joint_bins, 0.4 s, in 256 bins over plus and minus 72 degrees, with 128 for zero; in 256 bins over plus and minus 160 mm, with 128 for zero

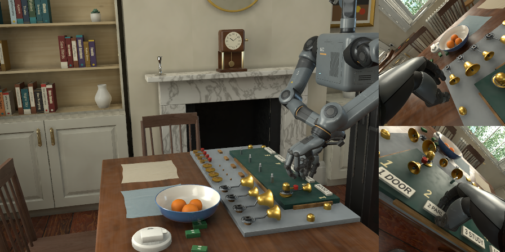R joints 38 -3 -101 82 0 -88 108, 310 200 55, -1 -1 -100, 100 5 -1, 20, tips 17 29 123, 25 65 125, 6 65 125, -13 40 60. L joints -11 98 -30 111 39 -19 58, 477 476 184, 0 0 -100, -100 -3 0, 29, tips 16 -24 123, 26 -70 124, 6 -70 124, -13 -40 66. Torso joints 763. Base. Camera 1011 1602 654, -14 -96 -24, -99 15 -3

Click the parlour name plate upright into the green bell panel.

128 128 128 128 128 128 128 12 127 124 129 128 131 128 128 130 129 128 129 126 128 128 128 128 128 128 128 77 128 128 128 128 128 128 128 128 128 128 128 128 128 128 128 128
